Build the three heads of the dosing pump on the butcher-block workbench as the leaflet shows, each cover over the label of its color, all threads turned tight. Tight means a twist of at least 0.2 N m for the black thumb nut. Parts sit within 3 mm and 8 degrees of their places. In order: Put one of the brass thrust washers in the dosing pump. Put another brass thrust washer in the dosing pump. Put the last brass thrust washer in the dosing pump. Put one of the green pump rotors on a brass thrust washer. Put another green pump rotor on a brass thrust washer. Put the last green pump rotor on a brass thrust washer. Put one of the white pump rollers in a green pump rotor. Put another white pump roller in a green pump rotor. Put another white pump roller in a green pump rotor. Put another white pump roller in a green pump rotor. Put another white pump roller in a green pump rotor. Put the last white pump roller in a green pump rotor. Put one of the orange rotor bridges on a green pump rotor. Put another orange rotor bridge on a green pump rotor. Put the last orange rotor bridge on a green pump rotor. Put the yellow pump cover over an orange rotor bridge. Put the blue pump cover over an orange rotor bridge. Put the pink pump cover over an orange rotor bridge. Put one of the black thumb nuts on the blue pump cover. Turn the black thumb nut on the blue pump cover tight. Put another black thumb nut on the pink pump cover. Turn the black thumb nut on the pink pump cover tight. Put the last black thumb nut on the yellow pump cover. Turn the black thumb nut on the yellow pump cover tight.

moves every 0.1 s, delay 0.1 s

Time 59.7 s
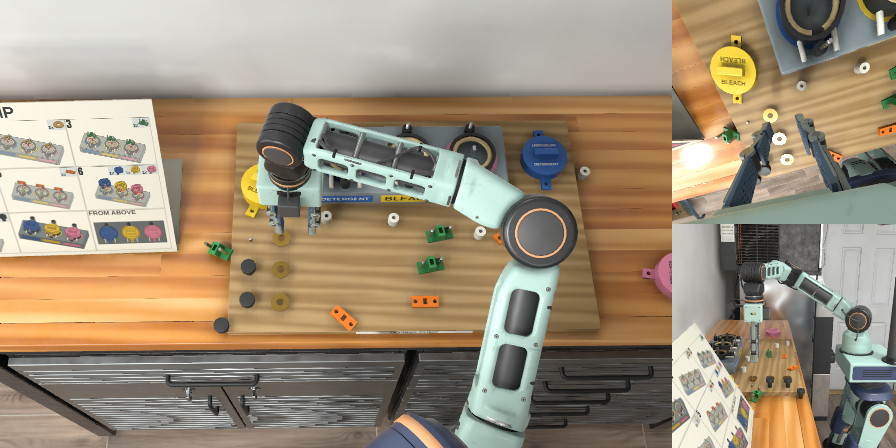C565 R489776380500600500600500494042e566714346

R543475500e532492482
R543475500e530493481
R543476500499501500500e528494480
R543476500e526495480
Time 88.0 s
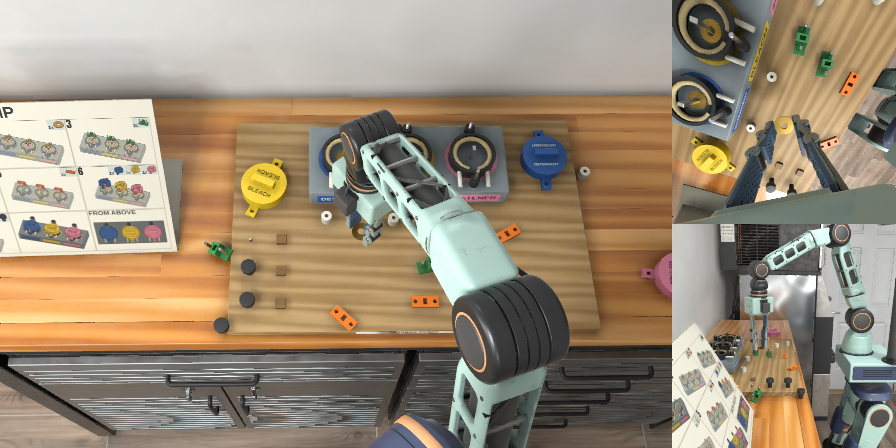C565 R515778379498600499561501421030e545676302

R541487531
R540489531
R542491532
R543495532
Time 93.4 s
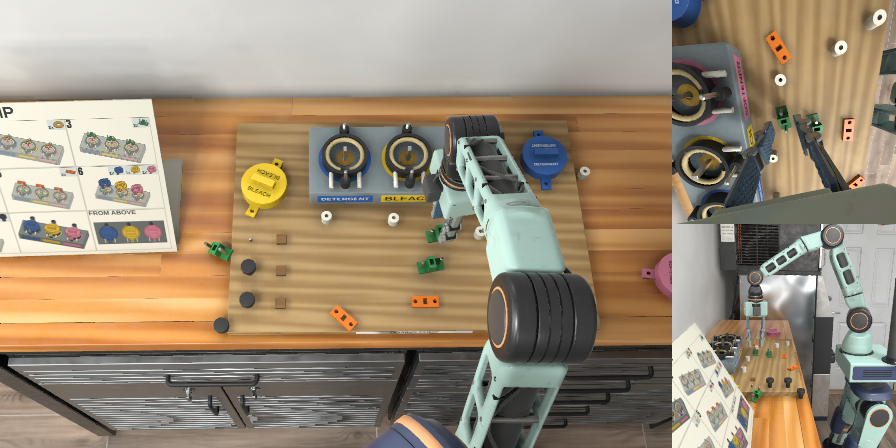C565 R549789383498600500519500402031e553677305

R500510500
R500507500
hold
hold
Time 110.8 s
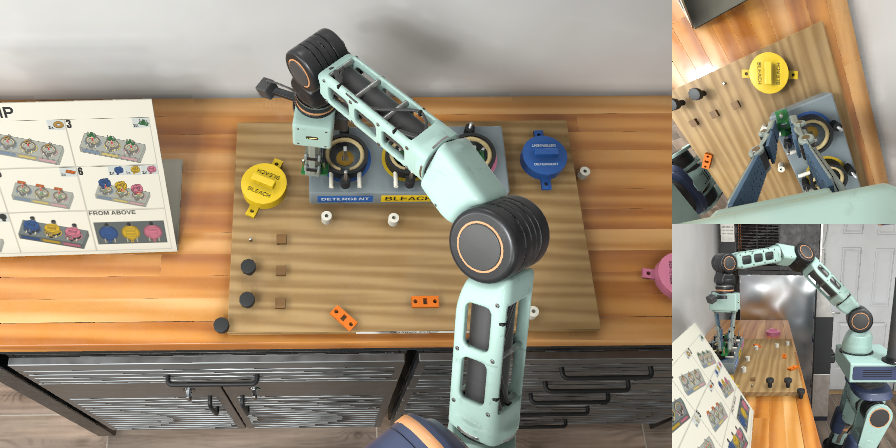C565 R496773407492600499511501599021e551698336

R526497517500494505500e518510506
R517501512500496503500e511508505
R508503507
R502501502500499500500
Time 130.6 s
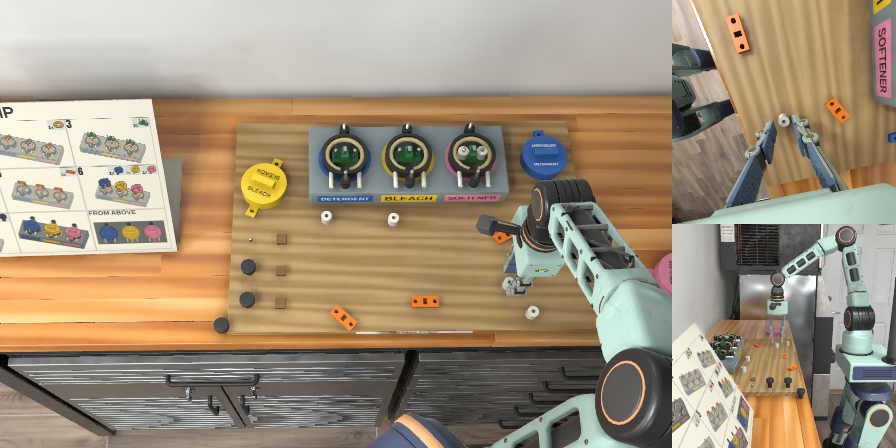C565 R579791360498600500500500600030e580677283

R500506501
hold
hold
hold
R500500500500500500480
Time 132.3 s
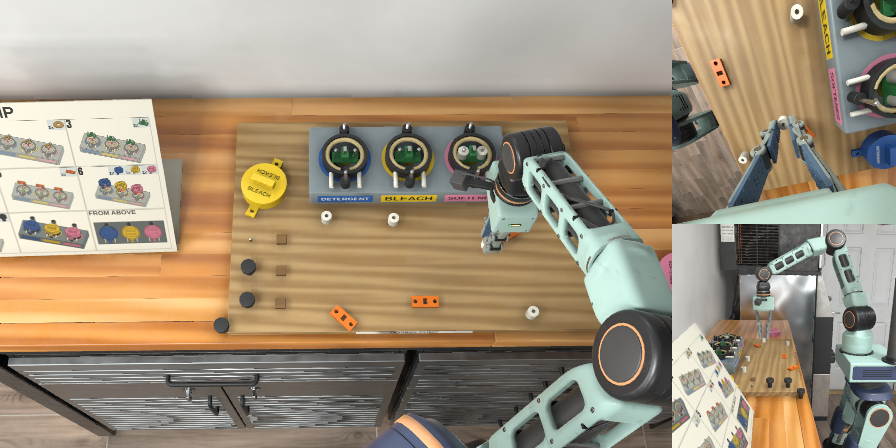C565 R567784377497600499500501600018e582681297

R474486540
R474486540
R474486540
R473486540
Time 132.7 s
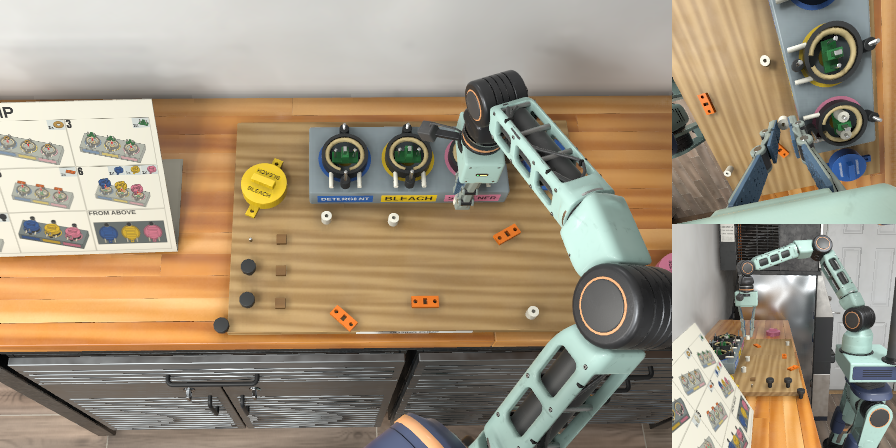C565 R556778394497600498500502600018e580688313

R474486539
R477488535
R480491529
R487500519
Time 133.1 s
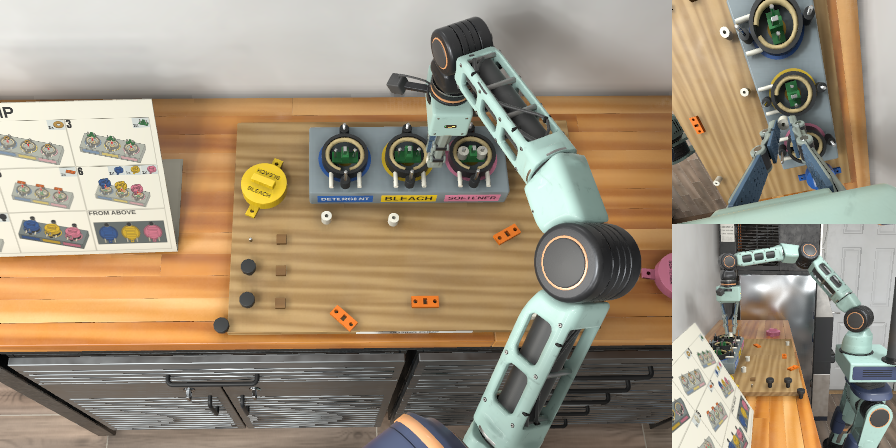C565 R545772411497600498500502600018e573696329

R494508509e499509509
R499507503
hold
hold
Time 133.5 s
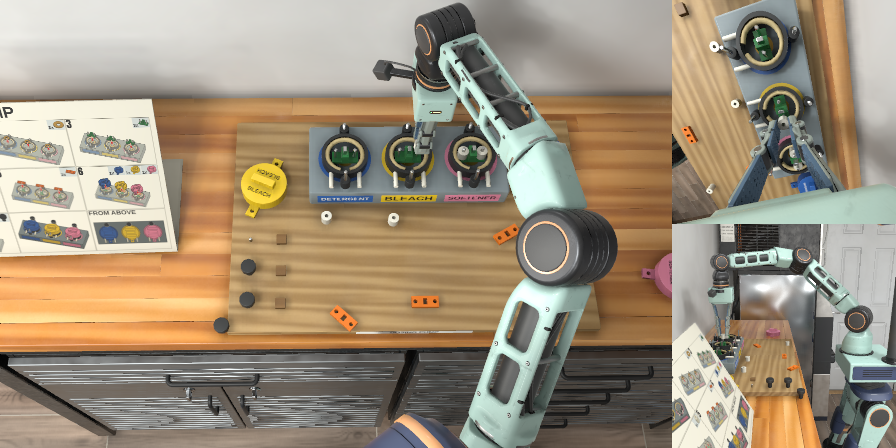C565 R541774416497600498500502600018e571701334

hold
R500501500
R500502500
R500504500
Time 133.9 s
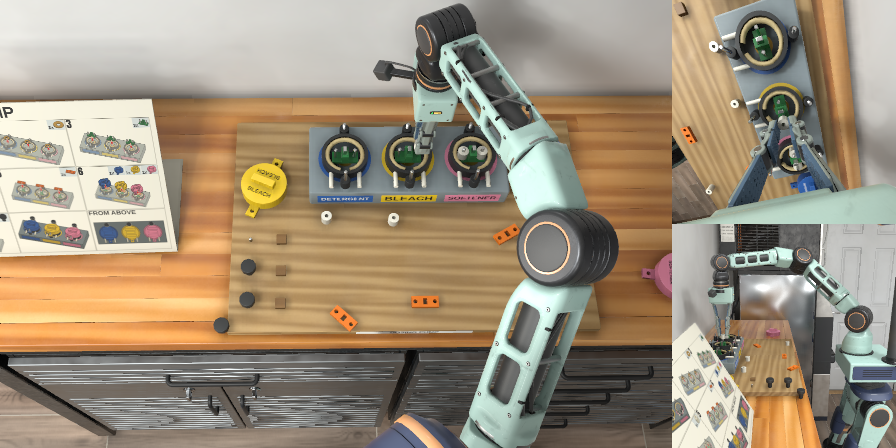C565 R541774416497600499500501600018e571700334

R500505500
R500507500
R500509500
R500510500
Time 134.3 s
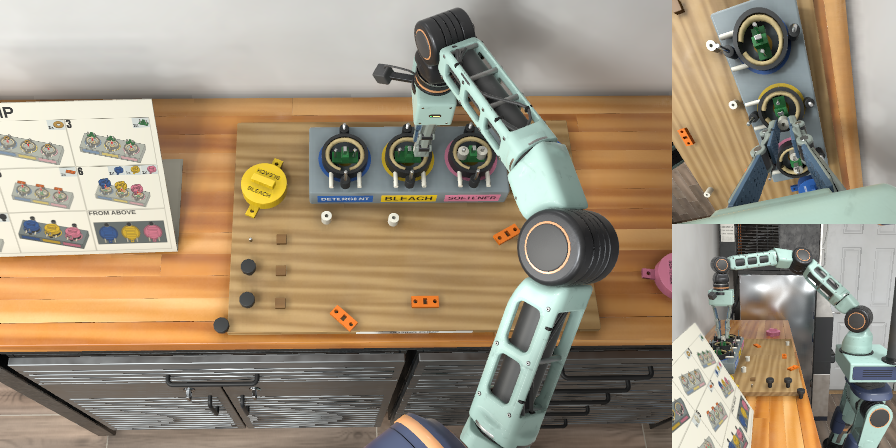C565 R541777416497600499500501600018e571701334

R500510500
R500508500
R500505500
R500502500
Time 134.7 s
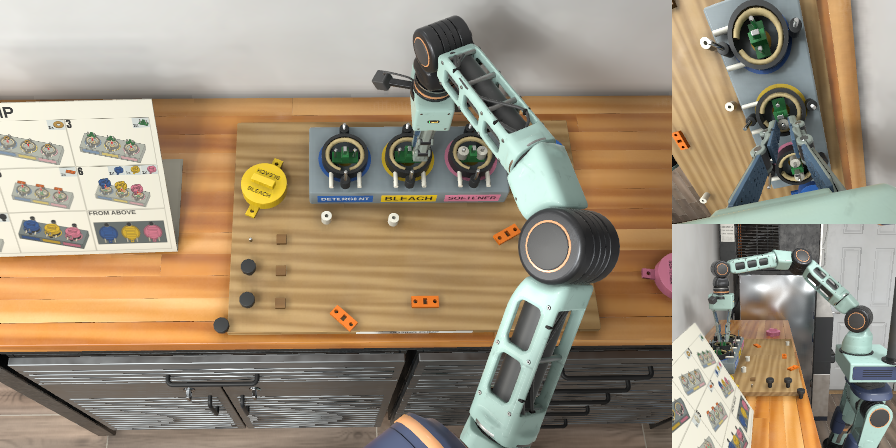C565 R541780416497600498500502600018e572702335

hold
R500500500
hold
R500500500500500500512
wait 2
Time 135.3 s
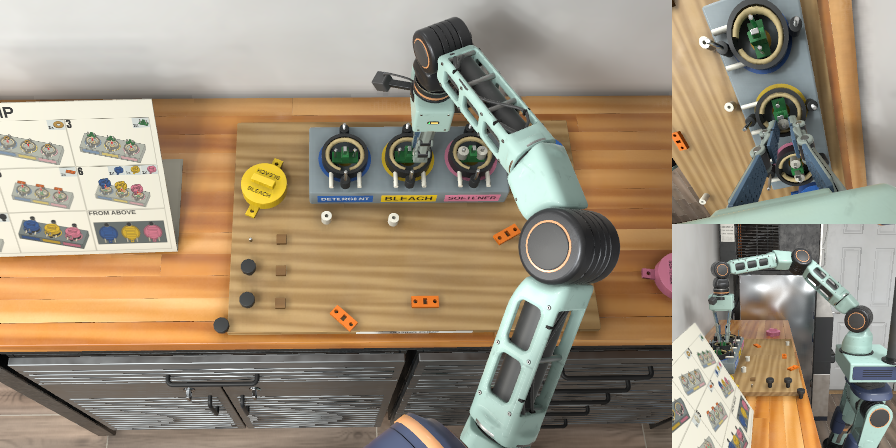C565 R541781416497600498500502600022e572702335

hold
R500499501
R500491500
R501483498
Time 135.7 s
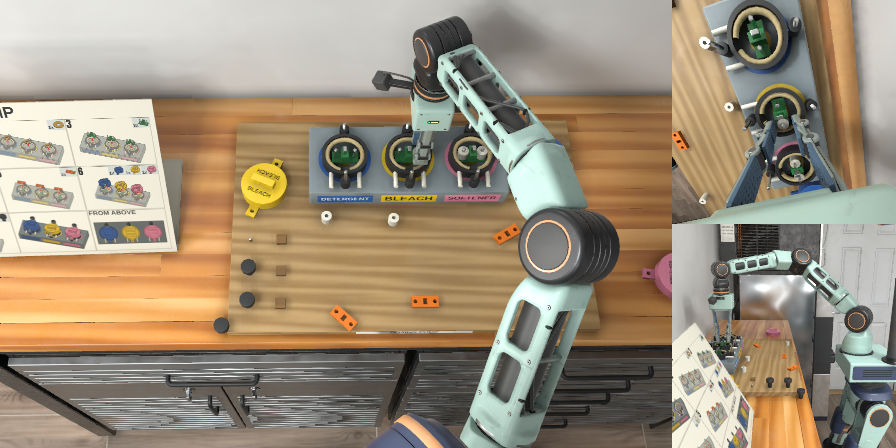C565 R541780416497600498500502600030e572702335

R504481494
R507486489
R512493482
R517500474
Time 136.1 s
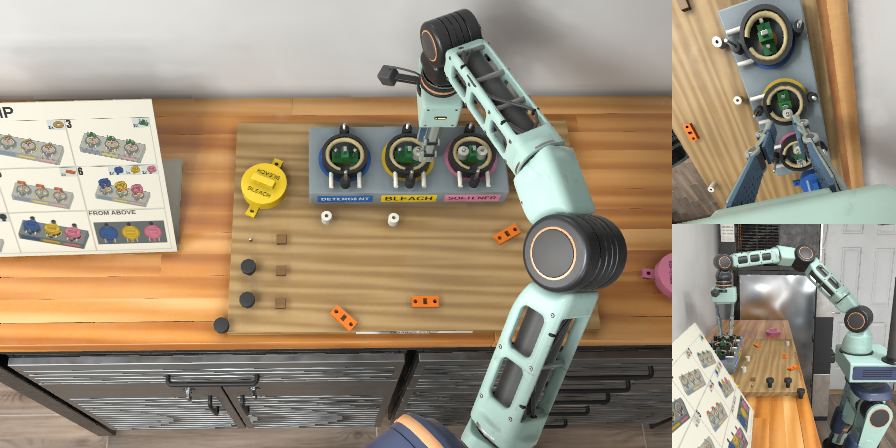C565 R543773413497600499500501600030e572698331

R522505466e517481467
R527508459500500500500e517479461
R528509457e513479458
R528510456e508480458
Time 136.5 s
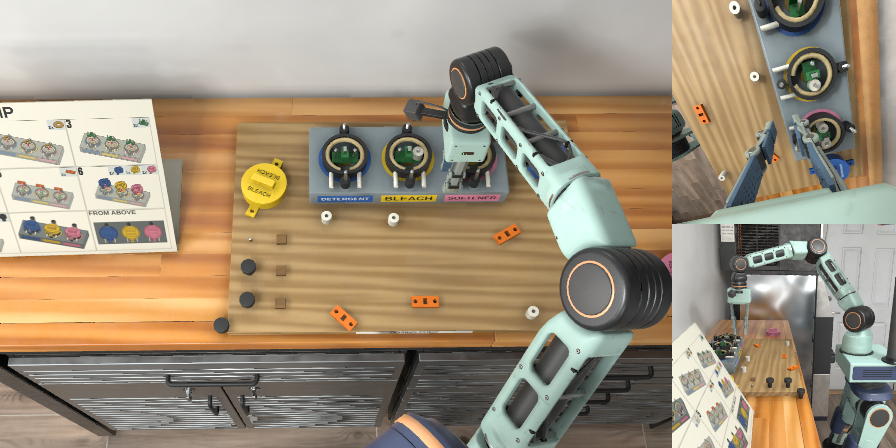C565 R554775397497600500500500600030e579690317

R528510456e504482459
R528510457e500484460
R528510457e495485462
R527510457e491486463
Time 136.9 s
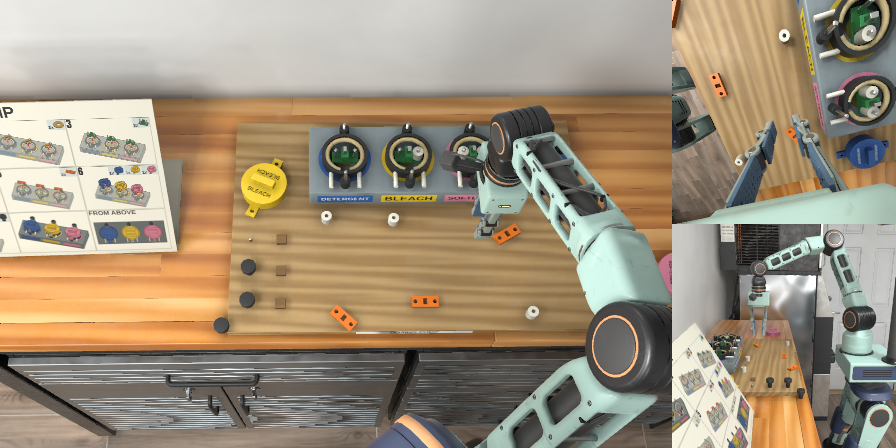C565 R566779378497600501500499600030e581681298

R527510456e488488464
R528510456e485489467
R527510458e483490471
R526510459e483492474
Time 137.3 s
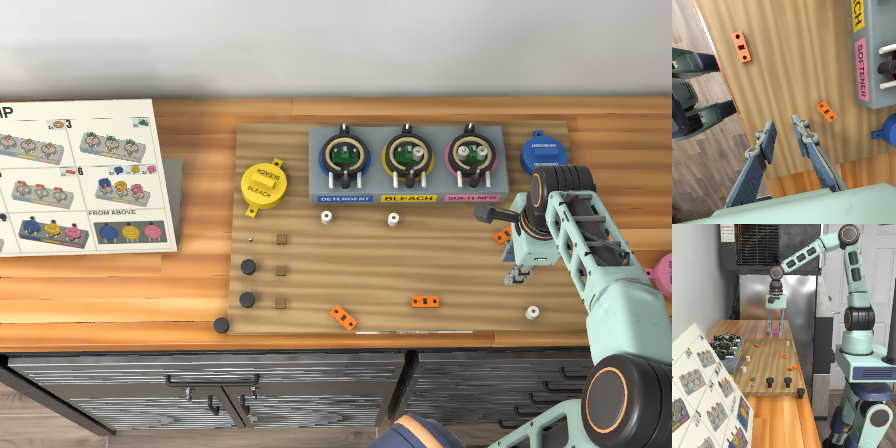C565 R578784360498600502500498600030e575675282

R521508466e487495481
R514505477
R507503489
R502501496
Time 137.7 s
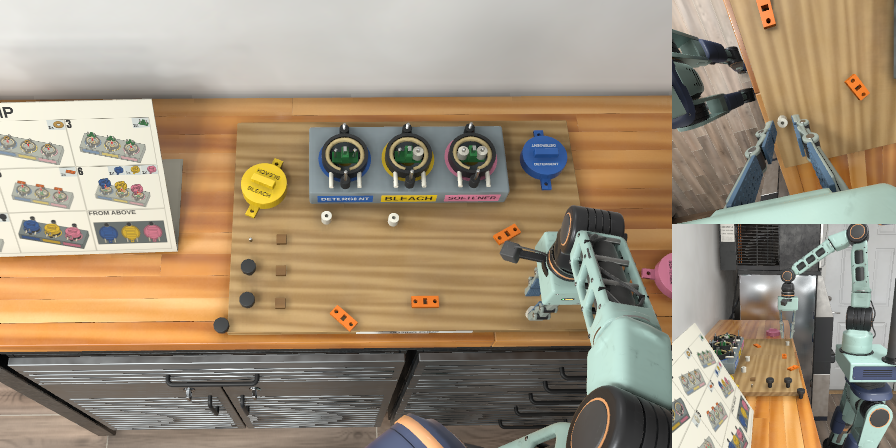C565 R586787347498600502500498600030e569673273

hold
hold
hold
R500505500
R500510500
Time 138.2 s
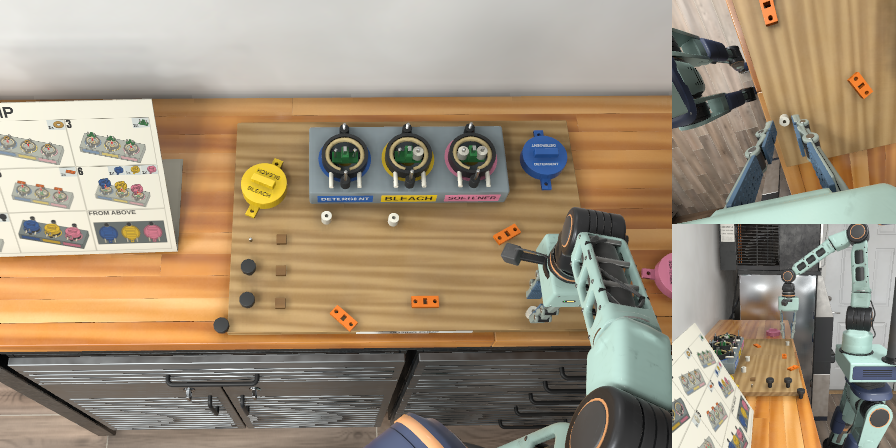C565 R586787347498600502500498600030e569673272

R500512500
R500512500
R500510500
R500506501
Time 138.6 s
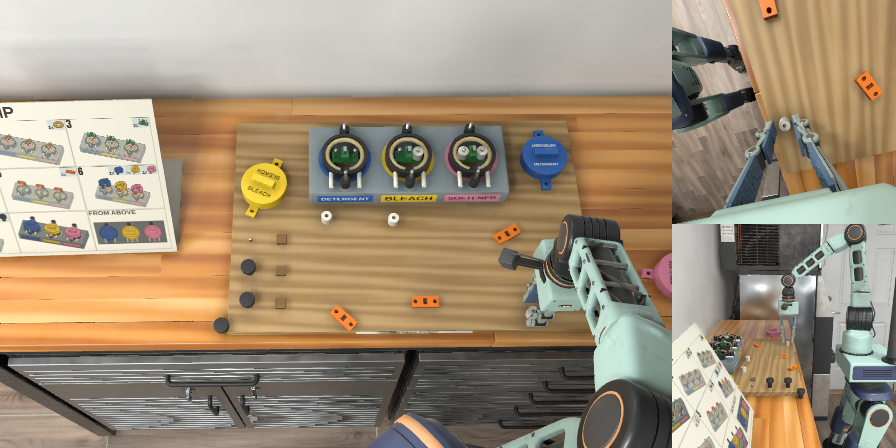C565 R586792347498600501500499600030e573674274

R500503500
hold
hold
hold
R500500501500501500479
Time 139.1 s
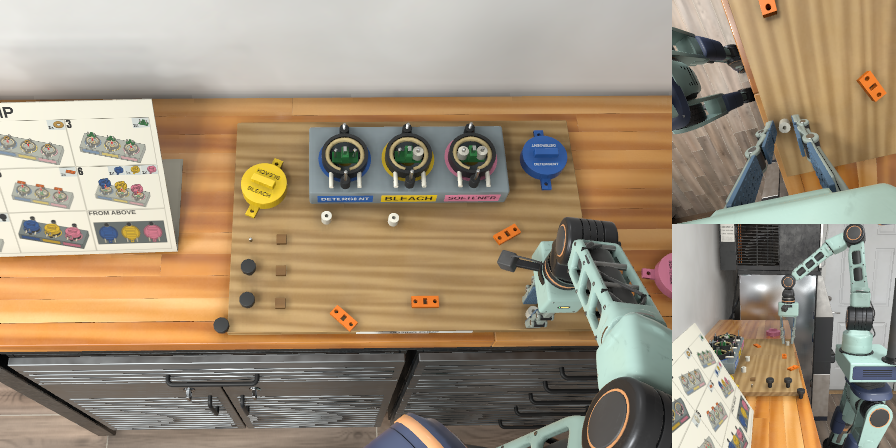C565 R586794347498600501500499600030e574674275

hold
R500499500
R500498500500499500500
R498494502
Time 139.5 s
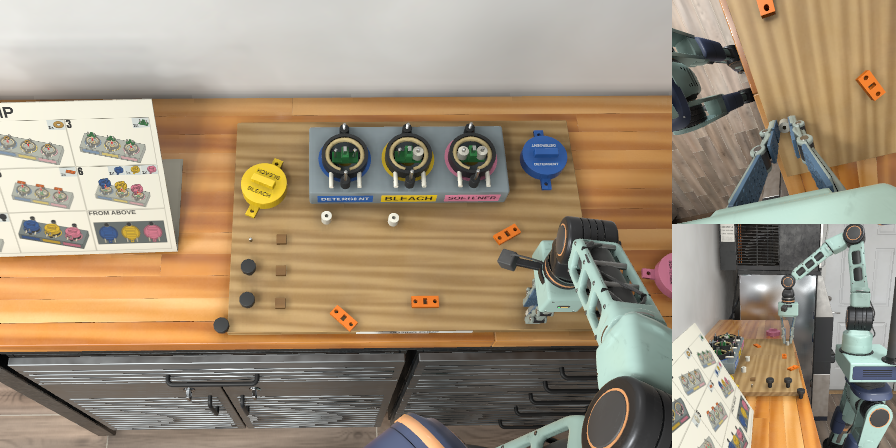C565 R586793347498600501501499600018e574674275

R495489507
R487486518
R478485530
R473485537
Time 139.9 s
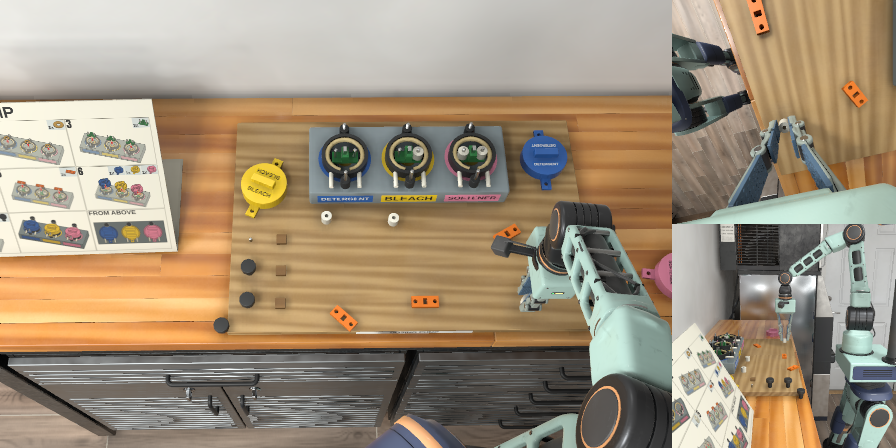C565 R582788352498600501500499600017e573674276

R470485540
R468485541
R468485541
R469485541
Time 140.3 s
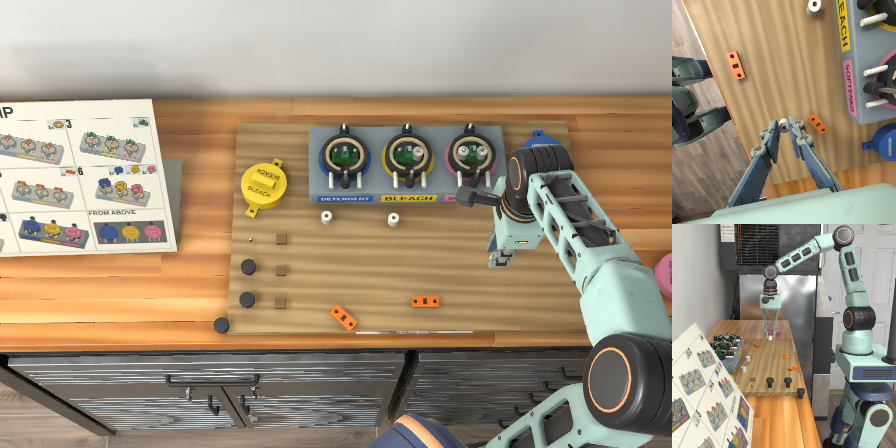C565 R569782369498600500500500600017e577677288

R468484542
R468484541
R468484541
R468484541
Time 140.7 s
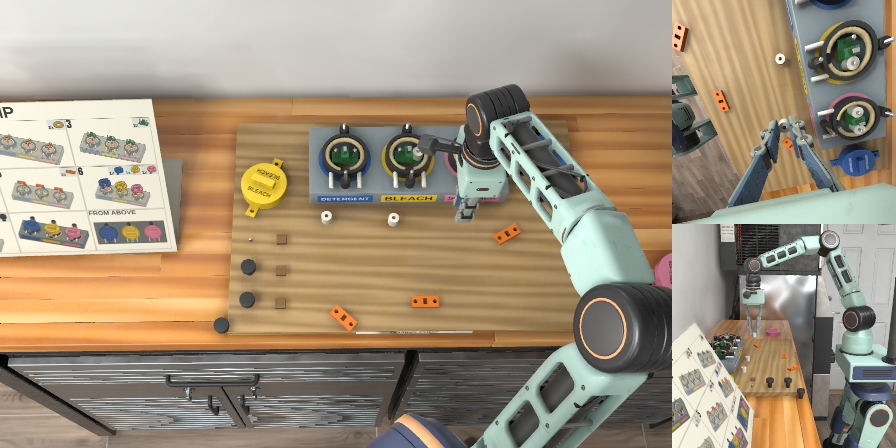C565 R555775387497600499500501600017e579682304

R468486541
R468489540
R470494538
R472499534
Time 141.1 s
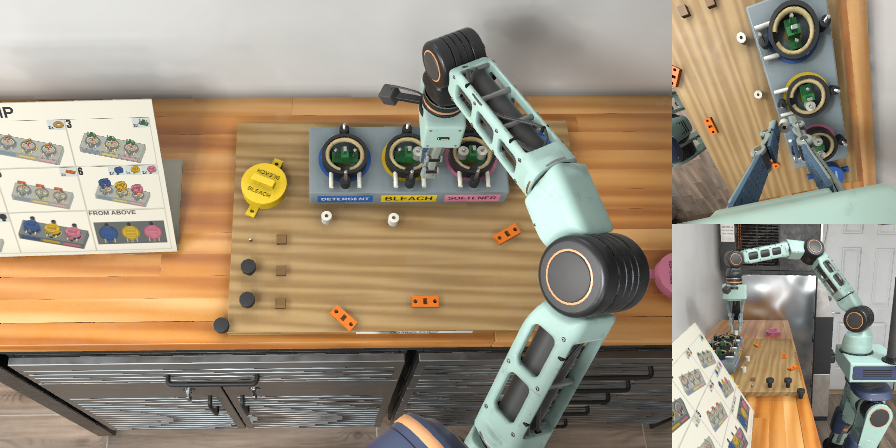C565 R541770405497600498500502600017e574691322

R476504530
R483509521
R491511511
R497507504
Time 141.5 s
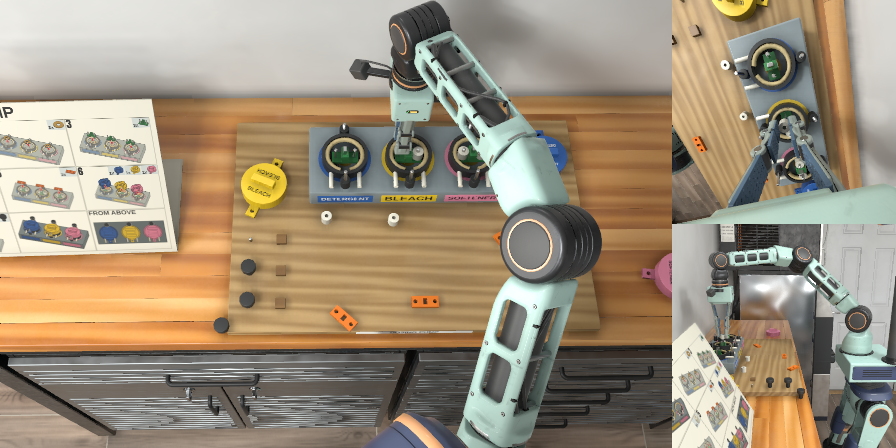C565 R532773416498600498500502600017e566699335

R500502501
hold
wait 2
R500501500
R500504500
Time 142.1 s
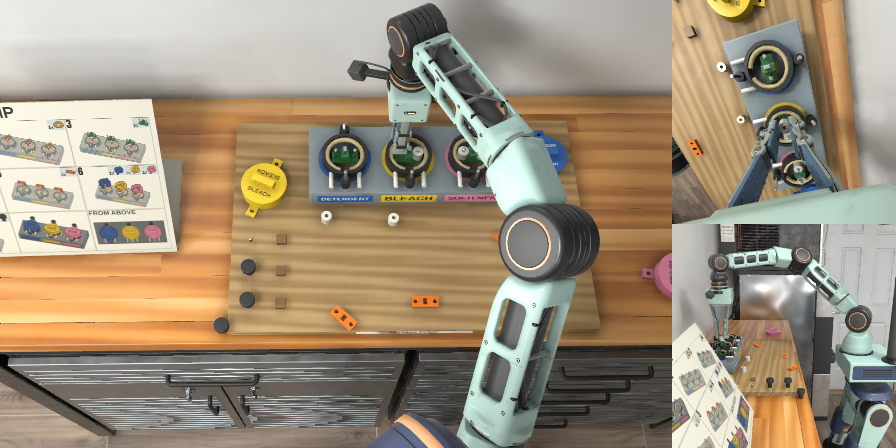C565 R531774416497600499500501600017e565700336

R500506500
R501507500
R500509500
R500510499e504504502
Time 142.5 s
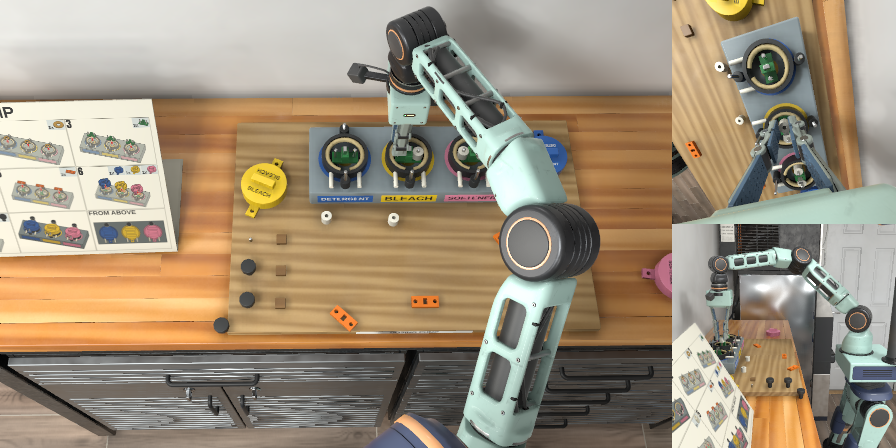C565 R531776416497600499500501600017e566701336

R500510499
R500508500
R499505500
hold
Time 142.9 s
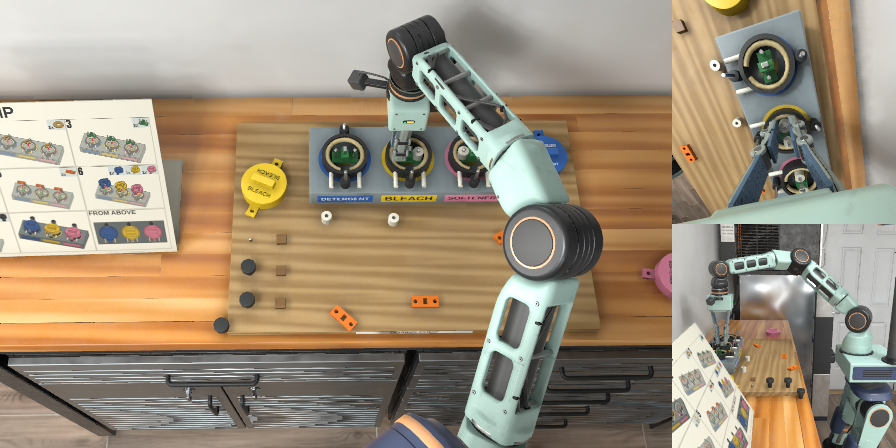C565 R531780416497600499500501600017e567702337

R500501500
hold
hold
R500500500500500500512
hold
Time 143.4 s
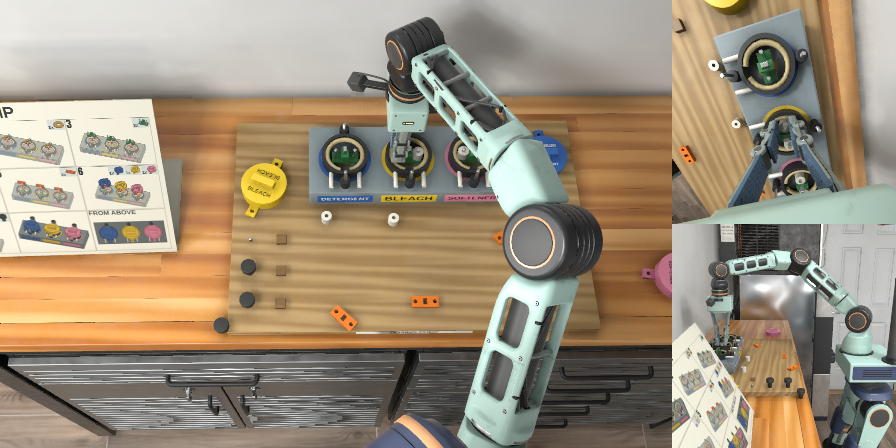C565 R531781416497600499500501600017e567702337

hold
R500499501
R500492501
R500484500500501500500
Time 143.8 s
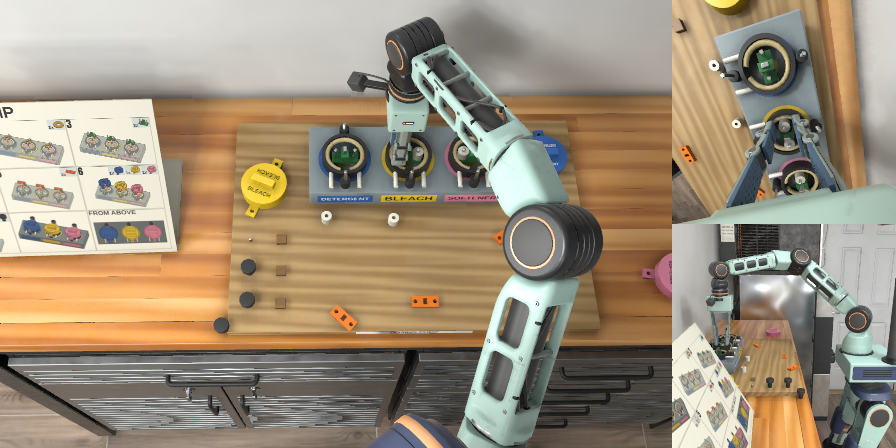C565 R531781416497600499500501600030e567702337

R500480496500503500500
R500480494500506500500
R500485491500511500500
R500490487500516500500
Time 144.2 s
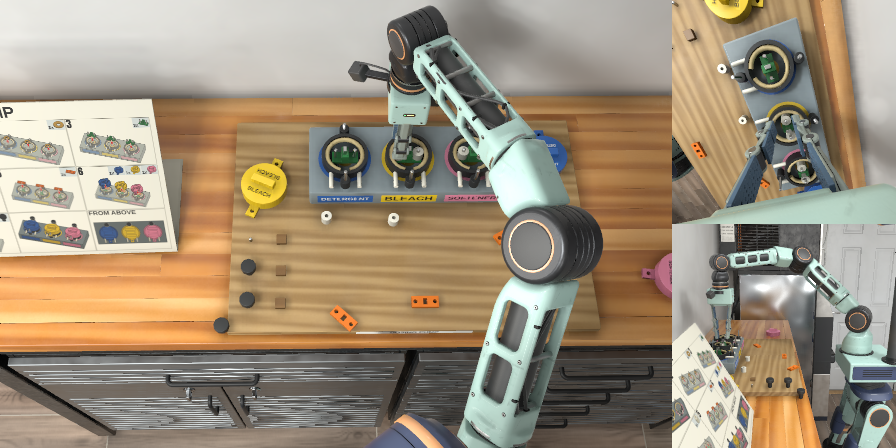C565 R531773415497600499505501600030e566699334

R499491479500523500500
R499492473499530500500
R499496470499533500500e498479474
R499503470500533500500e498480474
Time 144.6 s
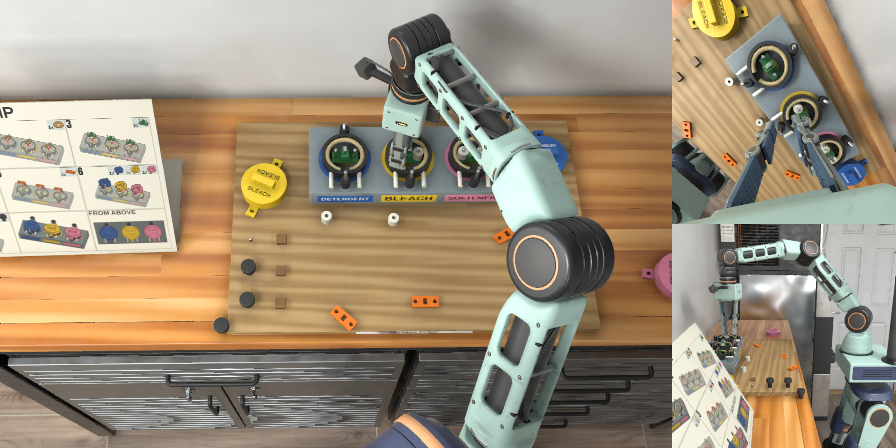C565 R531768406497600499539502592030e565691326

R498515472500532500500
R498525475499528500500
R498532481499522500500
R499534486500516500500
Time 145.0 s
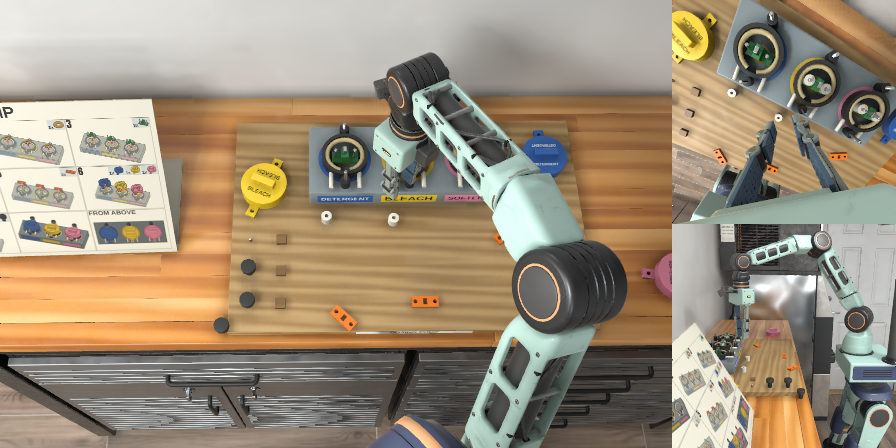C565 R530774394498600499577502564030e564683315

R499530491500510501500
R499521495500505501500
R500511498
R500503500
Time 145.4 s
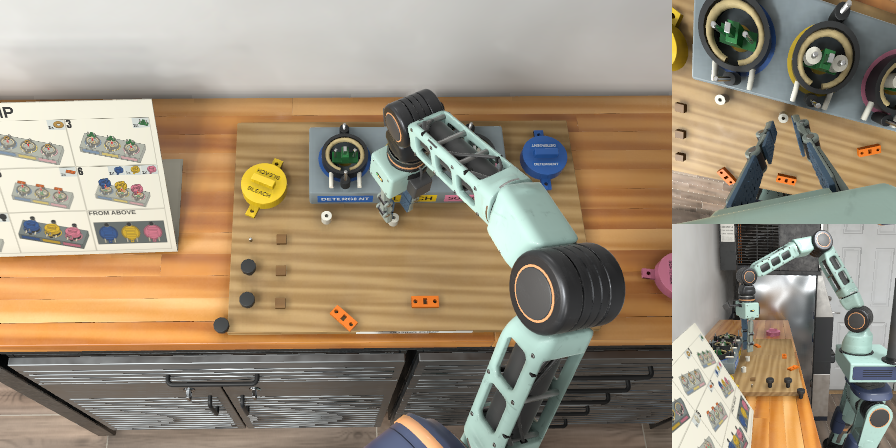C565 R529787390497600499587503549030e563683315

hold
hold
R500504500
R500509500
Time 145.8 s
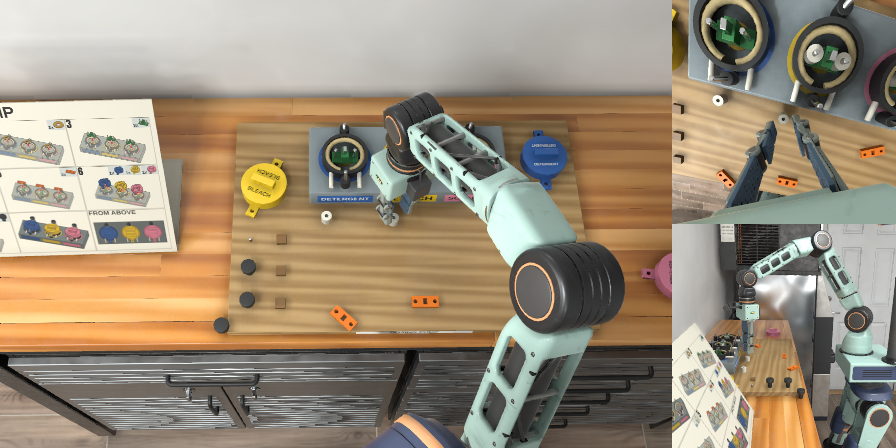C565 R529788390497600499587503549030e563683315

R500513500
R500513500
R500510500
R500506500
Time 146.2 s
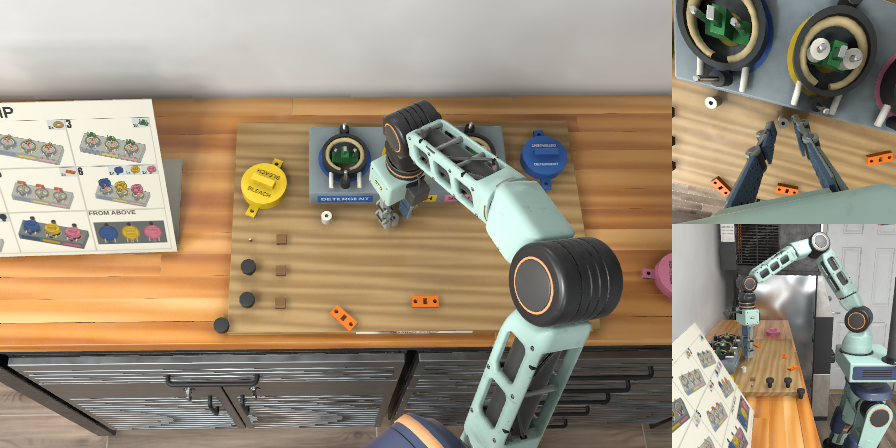C565 R529793390497600499587503549030e563685317

R500503500
hold
hold
R500500500500500500480
hold
